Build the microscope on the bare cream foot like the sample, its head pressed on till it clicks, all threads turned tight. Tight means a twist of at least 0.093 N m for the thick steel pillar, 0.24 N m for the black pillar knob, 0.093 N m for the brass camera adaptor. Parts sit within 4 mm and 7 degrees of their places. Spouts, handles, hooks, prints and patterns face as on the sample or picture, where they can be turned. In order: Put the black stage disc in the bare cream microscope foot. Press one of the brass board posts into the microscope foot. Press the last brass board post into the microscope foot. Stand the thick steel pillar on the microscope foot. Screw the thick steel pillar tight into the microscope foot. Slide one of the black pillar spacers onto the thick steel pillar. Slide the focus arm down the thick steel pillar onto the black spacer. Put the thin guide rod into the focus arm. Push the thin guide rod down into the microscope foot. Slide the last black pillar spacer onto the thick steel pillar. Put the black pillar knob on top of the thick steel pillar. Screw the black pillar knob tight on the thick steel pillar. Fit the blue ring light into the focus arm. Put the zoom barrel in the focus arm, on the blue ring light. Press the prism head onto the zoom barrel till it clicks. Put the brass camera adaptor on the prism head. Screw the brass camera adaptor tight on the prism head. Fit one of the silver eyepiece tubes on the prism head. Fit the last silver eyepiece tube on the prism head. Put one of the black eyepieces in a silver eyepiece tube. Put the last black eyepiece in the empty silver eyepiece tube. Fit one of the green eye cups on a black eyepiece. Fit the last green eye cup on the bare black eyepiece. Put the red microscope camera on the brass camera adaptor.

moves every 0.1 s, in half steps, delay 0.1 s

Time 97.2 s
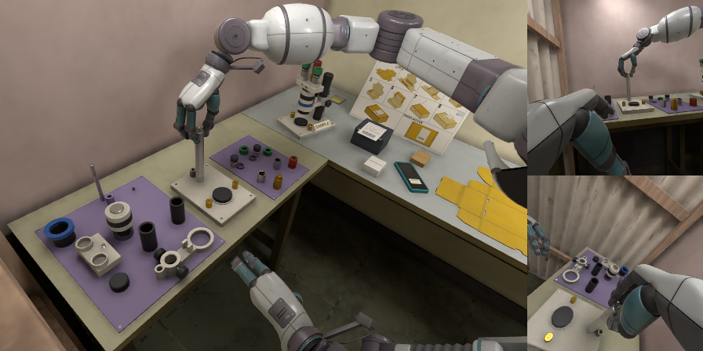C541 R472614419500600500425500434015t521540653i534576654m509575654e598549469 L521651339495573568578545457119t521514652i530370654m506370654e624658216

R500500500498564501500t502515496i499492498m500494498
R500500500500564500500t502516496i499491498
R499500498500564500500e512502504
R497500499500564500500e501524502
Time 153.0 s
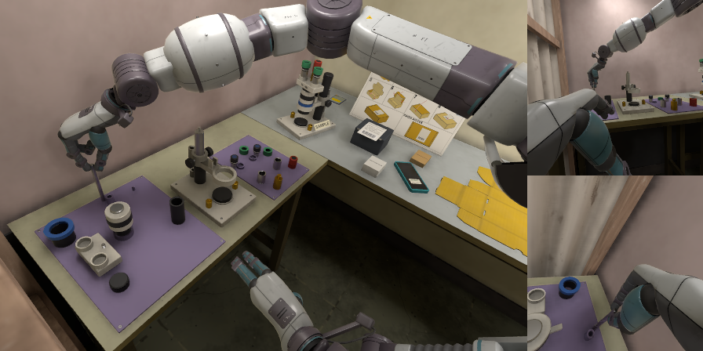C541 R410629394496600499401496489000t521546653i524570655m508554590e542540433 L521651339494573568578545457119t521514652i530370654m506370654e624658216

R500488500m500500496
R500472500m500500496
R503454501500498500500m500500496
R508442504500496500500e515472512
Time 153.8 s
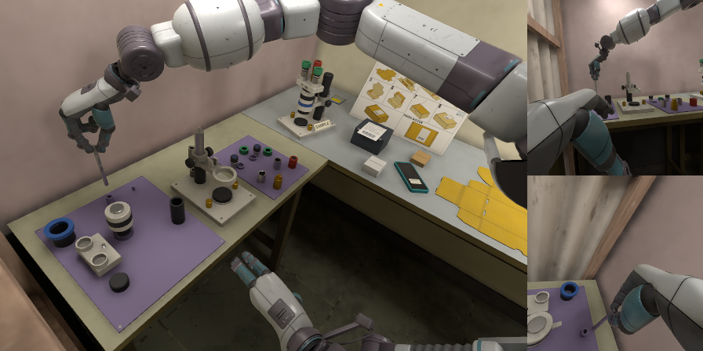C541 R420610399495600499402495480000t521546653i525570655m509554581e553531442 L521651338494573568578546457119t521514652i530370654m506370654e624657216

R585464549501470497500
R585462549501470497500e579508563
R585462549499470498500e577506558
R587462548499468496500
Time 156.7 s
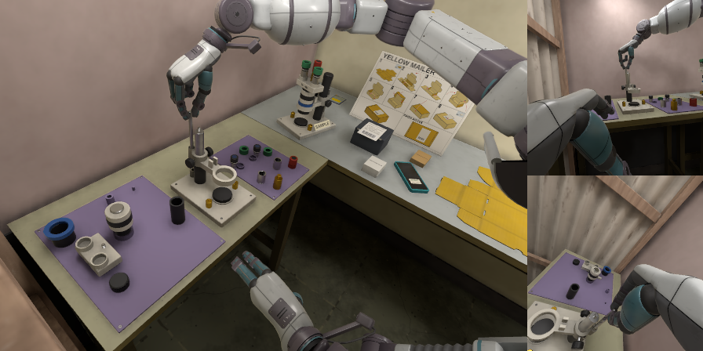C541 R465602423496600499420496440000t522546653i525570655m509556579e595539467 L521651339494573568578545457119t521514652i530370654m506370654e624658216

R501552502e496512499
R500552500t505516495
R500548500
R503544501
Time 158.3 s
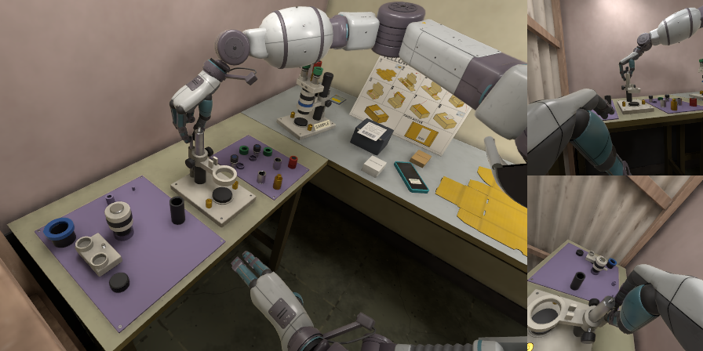C541 R465620423496600499420496440000t523546653i525570655m509556579e594546467 L521651338494573568578545457119t521514652i530370654m506370654e624658216

R500496500
R500492500e497488499
R500490500e500490500
Re500494500
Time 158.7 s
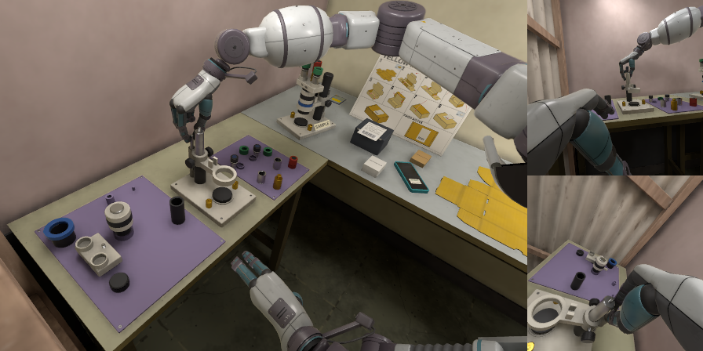C541 R465618423496600499420496440000t523546653i525570655m509556579e594544467 L521651339495573568578545457119t521514652i530370654m506370654e624658216

R502496499
hold
hold
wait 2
R499498498500500506500
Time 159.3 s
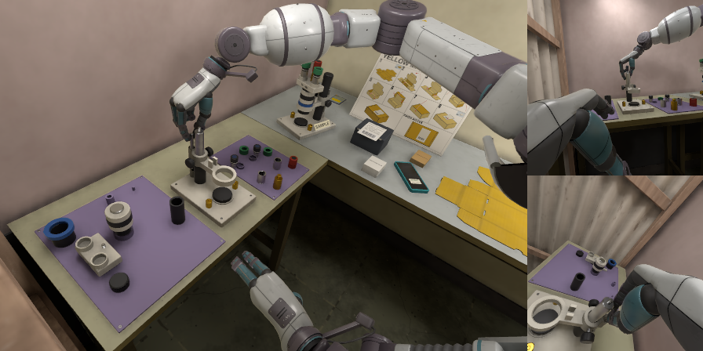C541 R465618423496600499420496440000t523546653i525570655m509556579e594544468 L521651339494573568578545457119t521514652i530370654m506370654e624658216

R497498499500502511500
R500502500
R499506498t503516494
R499510498
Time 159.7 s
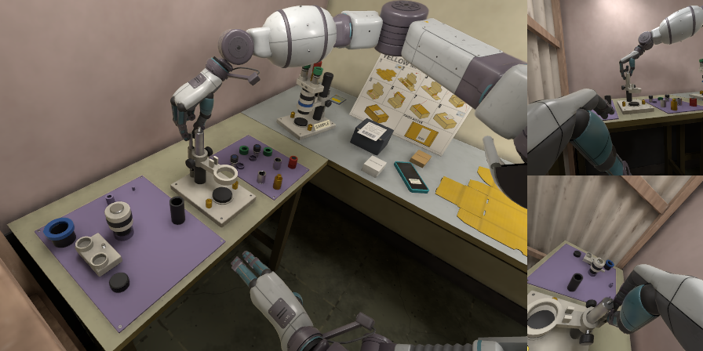C541 R465618423491600499420492440000t523546653i525570655m509556579e596545468 L521651339494573568578545457119t521514652i530370654m506370654e624658216

R497510499
R500508500
R501510502
R501510502
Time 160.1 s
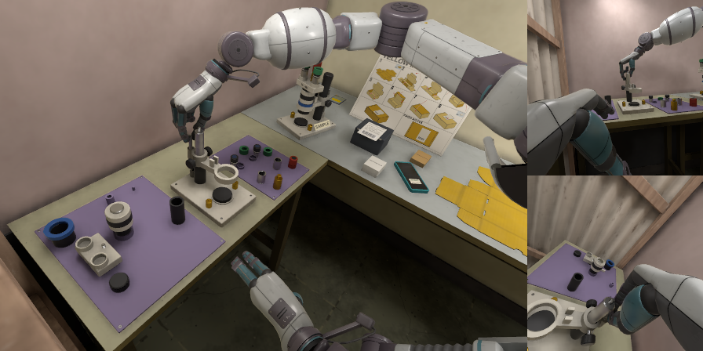C541 R465619423491600499420492440000t523547653i525570655m509556579e596546468 L521651338494573568578545457119t521514652i530370654m506370654e624658216

Rt503515495
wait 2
R500506500
R500502500
R501496502
R501492502
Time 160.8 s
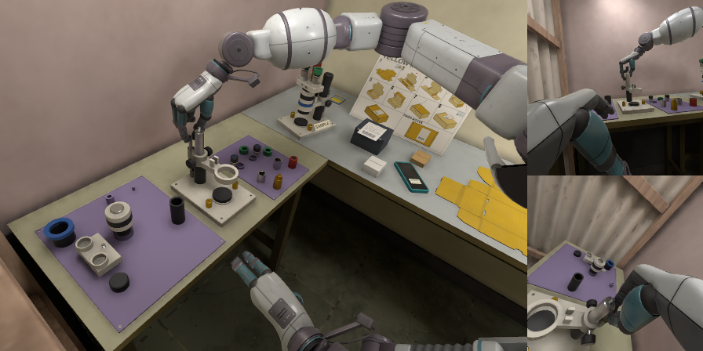C541 R465619423491600499420492440000t523546653i525570655m509556579e596546468 L521651338494573568578545457119t521514652i530370654m506370654e624658216

R500490500
R499492498
hold
hold
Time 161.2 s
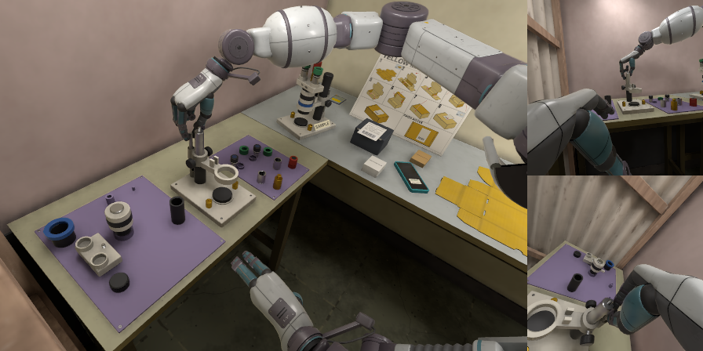C541 R465617423491600499420492440000t523546653i525570655m509556579e596545468 L521651339494573568578545457119t521514652i530370654m506370654e624658216

hold
R499502503508498504500
R499502503513498506500
R501504502510500505500
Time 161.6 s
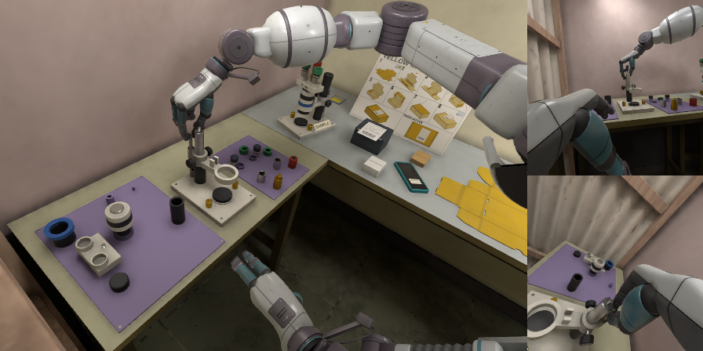C541 R465618423490599502421493439000t523546653i525570655m509556579e596545468 L521651339494573568578545457119t521514652i530370654m506370654e624658216

R500506500
R500508500
R500510500t502515495i502484494e497496499
R501510502
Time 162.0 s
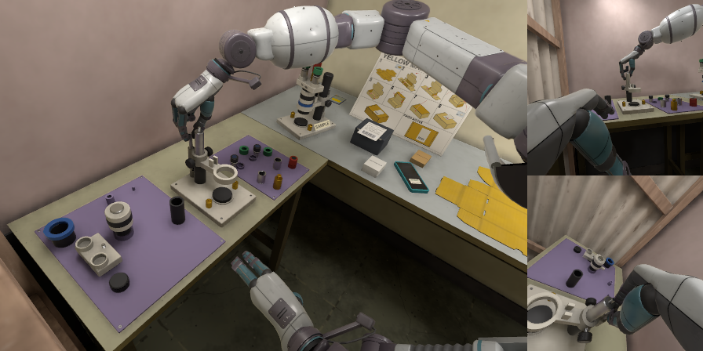C541 R465619424489599505421494440000t523546653i525570655m509556579e596544468 L521651339494573568578545457119t521514652i530370654m506370654e624658216

R500506500
R500506500
hold
hold
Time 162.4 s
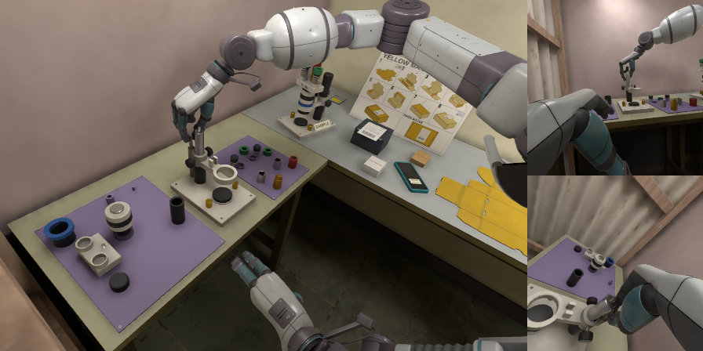C541 R465620423489599505421494439000t523546653i525570655m509556579e596544468 L521651338494573568578545457119t521514652i530370654m506370654e624658216

Rt501507498i501492498
R500502500t500499500i500499500
R501502502500502500500i500501500
R501502502
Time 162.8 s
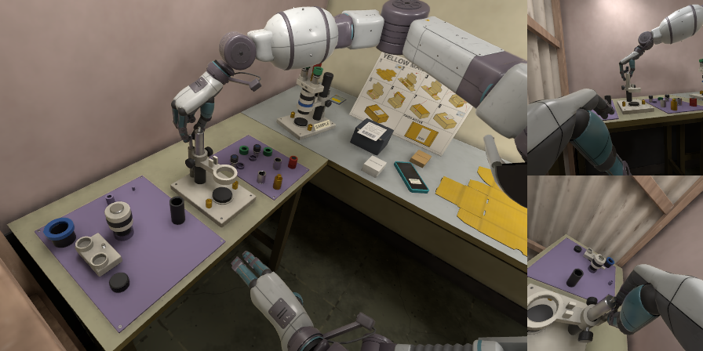C541 R465620423489599505420494440000t523544653i525571655m509556579e596544468 L521651338494573568578545457119t521514652i530370654m506370654e624658216

R500500500500502500500t501500500i500501500
Rt500499500i500501500
R498490501t500495500i499505500m500500501
R498482501500498500500t499493500i499507499m500501504
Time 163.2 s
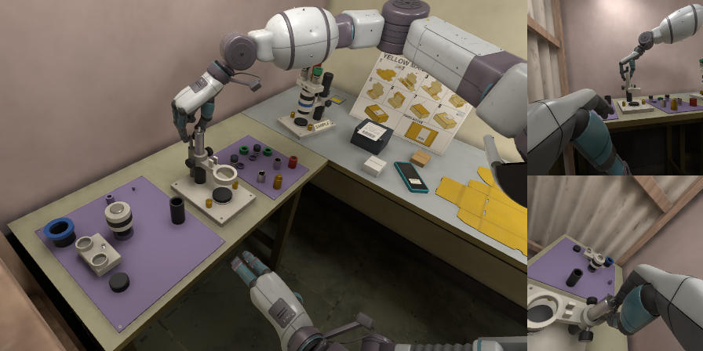C541 R465619424489599505420494441001t523543653i525573655m509556579e596544468 L521651339494573568578545457119t521514652i530370654m506370654e624658216

R500468500i499505500m500499508
R502462499500498500500t499497500m500499505
R500468500m500499508
R500482500m500499506
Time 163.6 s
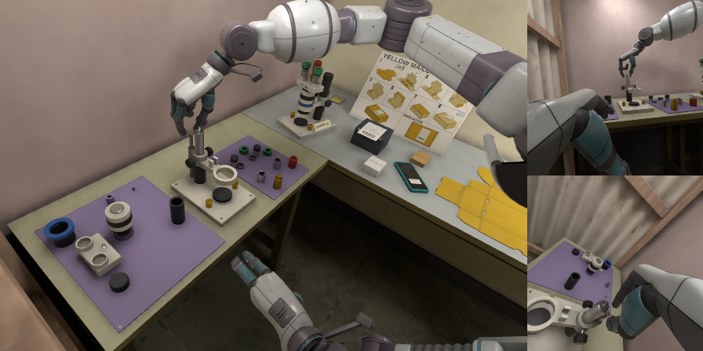C541 R465612424488599505421494440008t522538653i524579655m509555586e597542468 L521651339494573568578545457119t521514652i530370654m506370654e624658216

Rm500500506
hold
R500500500m500500502
hold
R500498500499500498500
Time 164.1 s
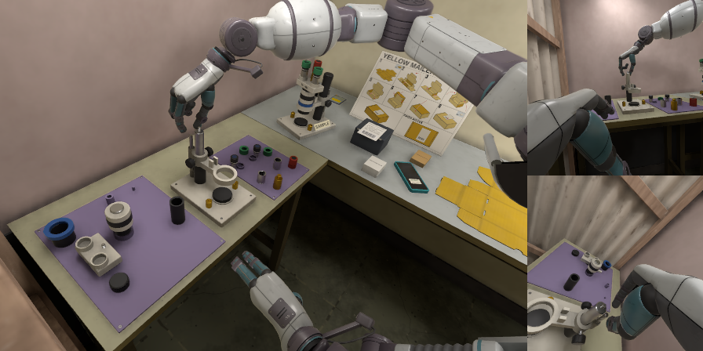C541 R465611424489599505421494440008t522537653i524579655m509554592e597542468 L521651339494573568578545457119t521514652i530370654m506370654e624658216

R494498496498500494500e485492495
R488496489496500489500e471490489
R483500483494498483500e456496484
R481508481493498481500e455500482
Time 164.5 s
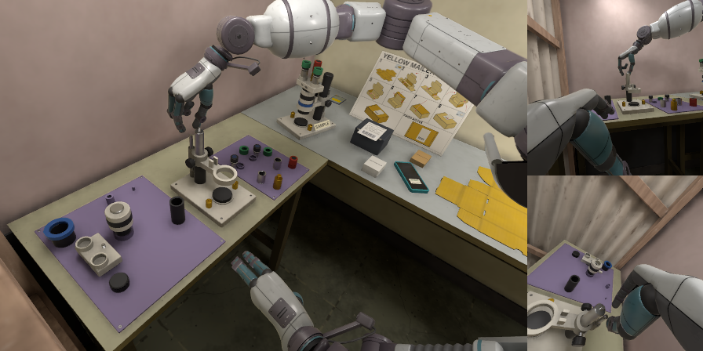C541 R463611422494600503420497439008t522537653i524579655m509554593e592541466 L521651339494573568578545457119t521514652i530370654m506370654e624658216

R485512486495500487500
R489510493
R499514498
R502510499
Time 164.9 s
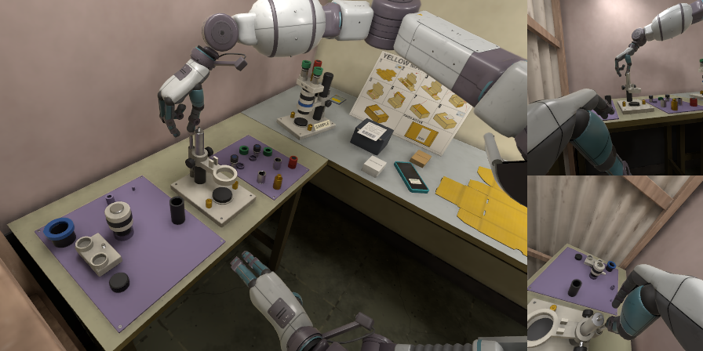C541 R461613420502600500421501439008t522537653i524579655m509554593e587541465 L521651339495573568578545457119t521514652i530370654m506370654e624657216

R500510500
R500512500
R498512501
R500516500
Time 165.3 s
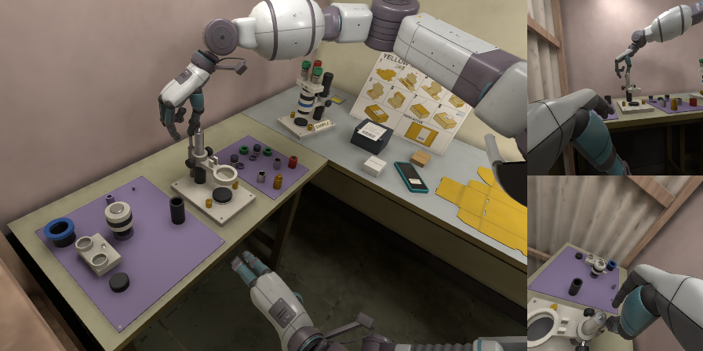C541 R461615419502600500421501439008t522538653i524579655m509554593e587542465 L521651338494573568578545457119t521514652i530370654m506370654e624657216

R501520502
R501524502
R499528503t500498501
R499532503
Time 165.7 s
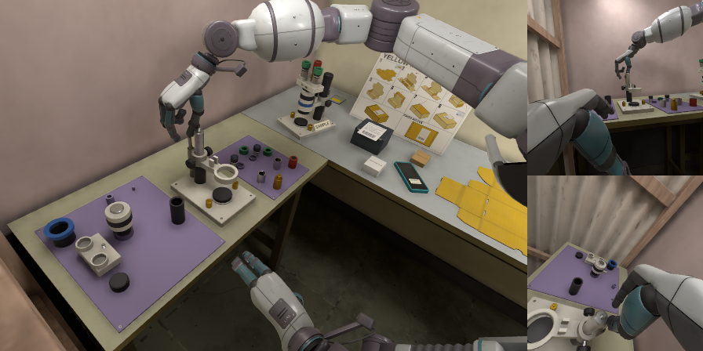C541 R461616419502600500421501439005t521540652i524579655m509554593e586543464 L521651338494573568578546457119t521514652i530370654m506370654e624657216

R501536502t500496502
R501540504e498510501
R499538504t500494502
R499534504t500492502
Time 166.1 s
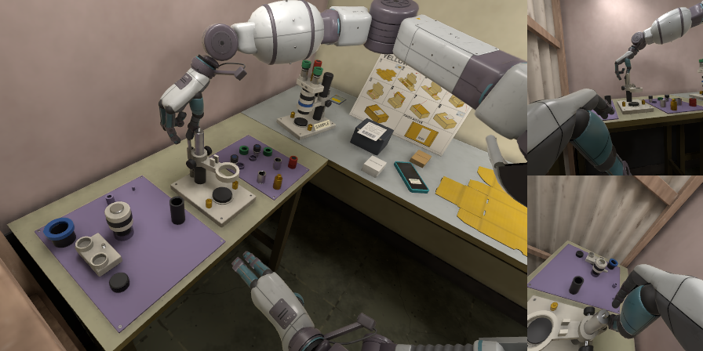C541 R461618419502600500420502439004t522542652i524579655m509554593e586543464 L522651338494573568578546457119t521514652i530370654m506370654e624658216

Rt499492502
R501534504t499491502
Rt499491502
Rt499490503
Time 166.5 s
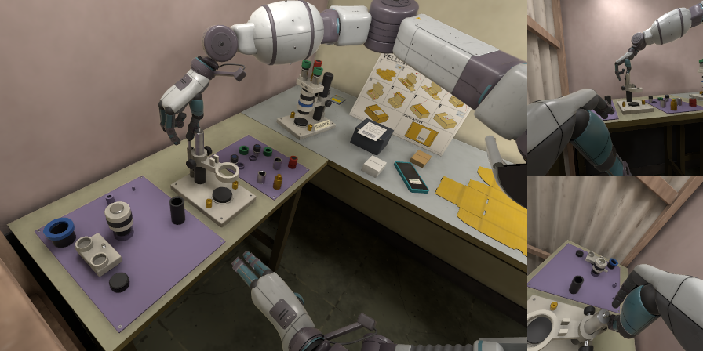C541 R461619419502600501420502439005t521540653i524579655m509554593e586543464 L522651338494573568578546457119t521514652i530370654m506370654e624658216

hold
Rt500492502
hold
R501524502t501496501
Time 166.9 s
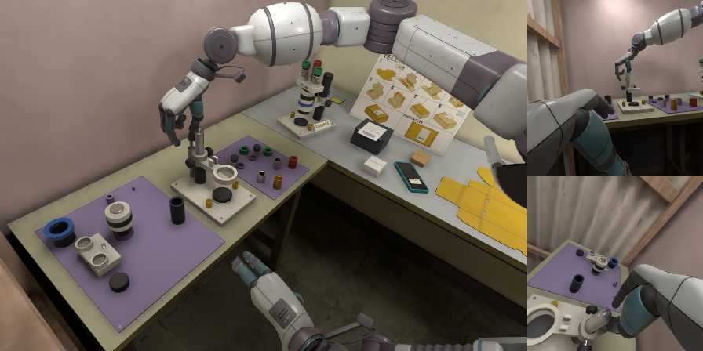C541 R461620420502600500420502439011t520535654i524579655m509554593e586544464 L521651338494573568578546457119t521514652i530370654m506370654e624658216

R501526502t501497500
R501528502t502498500
R501528504t502499500
R501528504
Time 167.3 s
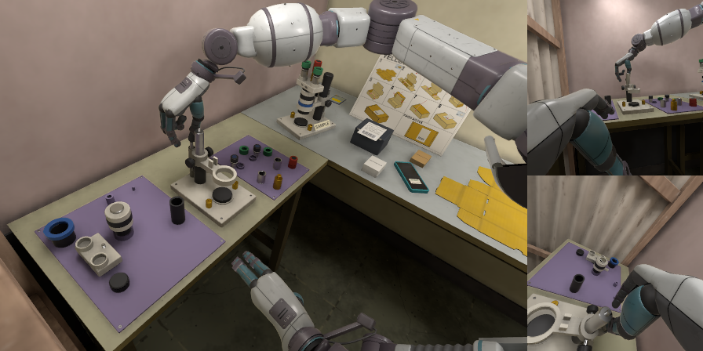C541 R461620419502600501420502439011t521535654i524579655m509554593e586544464 L522651338494573568578546457119t521514652i530370654m506370654e624658216

Rt502499501
hold
Rt501499501
Rt501499500
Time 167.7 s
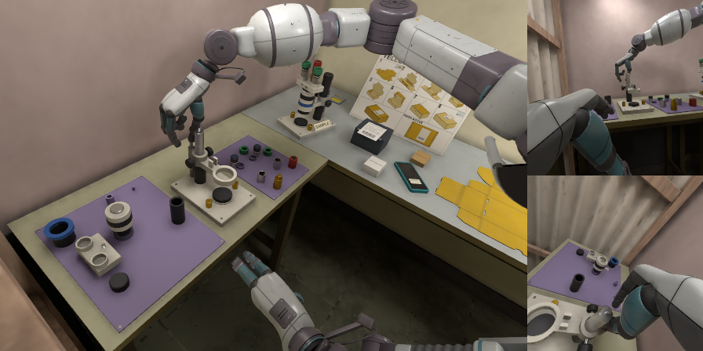C541 R461620420502600501420502439009t522537653i524579655m509554593e586544464 L522651338494573568578546457119t521514652i530370654m506370654e624658216

hold
R499526503
R499516503
R500504500
R500486500t500499501
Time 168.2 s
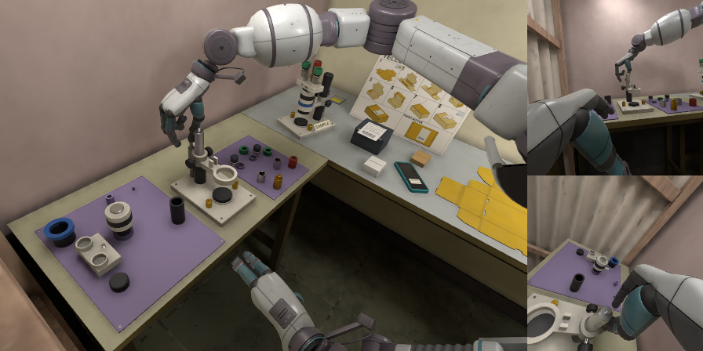C541 R461620420502600501420502439009t522537653i524579655m509554593e586544464 L521651338494573568578546457119t521514652i530370654m506370654e624658216

R500468500
R500460500t500501500e504482501
R502466499t500502500e504482501
R500478500
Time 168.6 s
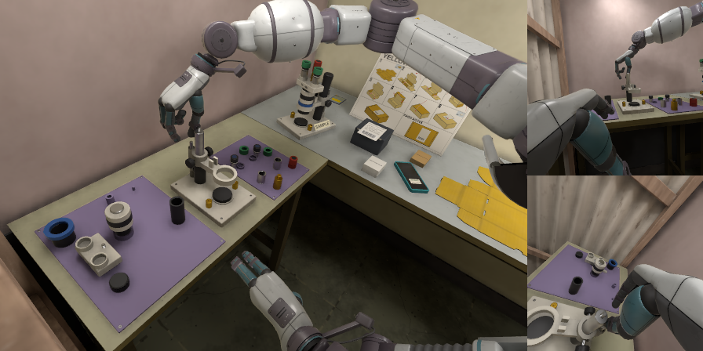C541 R461614420502600500421501439009t522536654i524579655m509554593e587541465 L521651339494573568578546457119t521514652i530370654m506370654e624658216

R500492500
hold
hold
hold
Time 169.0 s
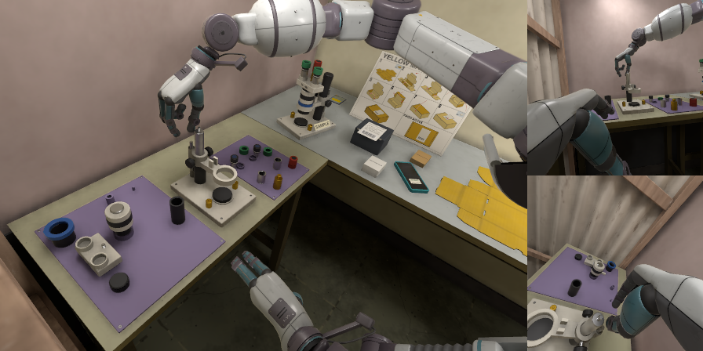C541 R461612420502600500421501439008t522538654i524579655m509554593e587541465 L521651339494573568578545457119t521514652i530370654m506370654e624658216

R500508500
R500516500
R500522500
R500522500
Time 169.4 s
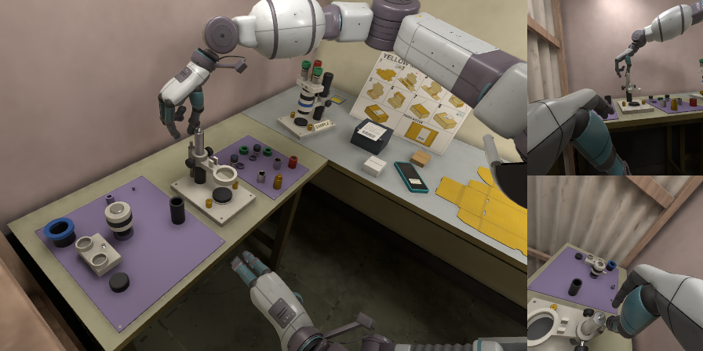C541 R461615420502600500421501439008t522538654i524579655m509554593e587542465 L521651339494573568578545457119t521514652i530370654m506370654e624658216

R502518499
R500514500
R500510500
R500512500
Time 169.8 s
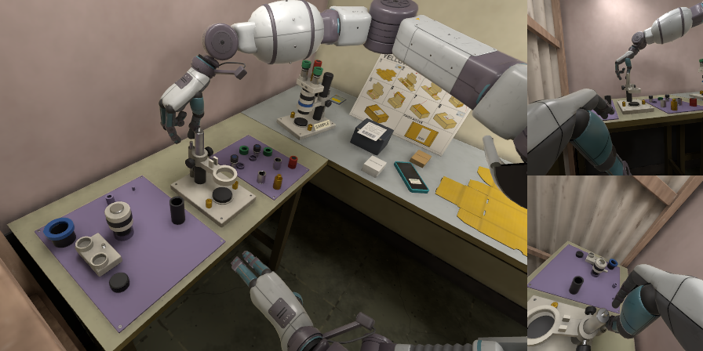C541 R461618420502600500421501439008t522538654i524579655m509554593e587544465 L521651339494573568578545457119t521514652i530370654m506370654e624658216

R500512500
R501512502
R500512500e497498499
R500512500
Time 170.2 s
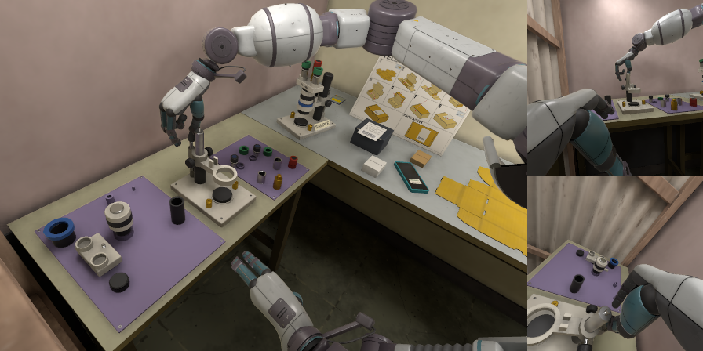C541 R461620420502600500421501439008t522538654i524579655m509554593e586544465 L521651339494573568578545457119t521514652i530370654m506370654e624658216

R500516500
R500522500t499500499
R498528501
R498532501
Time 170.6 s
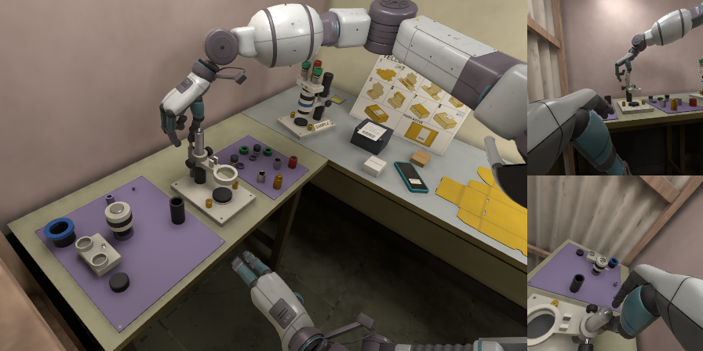C541 R461620420501600500420501439007t521538653i524579655m509554593e586544464 L522651338494573568578546457119t521514652i530370654m506370654e624658216

R498534501
R498538501
hold
Rt500499502
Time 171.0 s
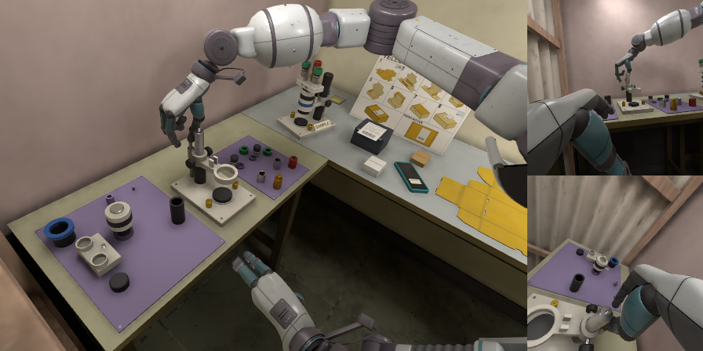C541 R461621419502600501420502440007t521538652i524579655m509554593e585544464 L522651338494573568578546457119t521514652i530370654m506370654e624658216

hold
hold
R499528503
R499518503t501499501
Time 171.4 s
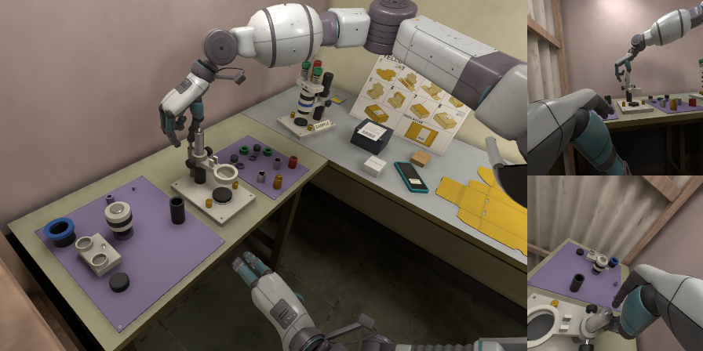C541 R461620419502600501420502439007t521539653i524579655m509554593e585544464 L522651338494573568578546457119t521514652i530370654m506370654e624658216

R499498503t501498501
R499478503e510488503
R500464500
R502458499499500503500t500501500
